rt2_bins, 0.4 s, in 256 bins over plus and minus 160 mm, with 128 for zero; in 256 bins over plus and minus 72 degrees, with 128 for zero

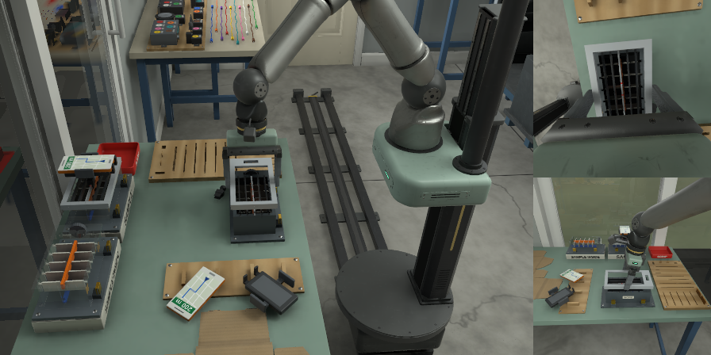R 521 285 951, 0 21 -98, 100 -1 0, 102. Base. Camera 571 1276 1674, -7 -81 -58, -100 8 1

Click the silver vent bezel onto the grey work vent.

0 127 128 123 128 128 128 41 128 128 128
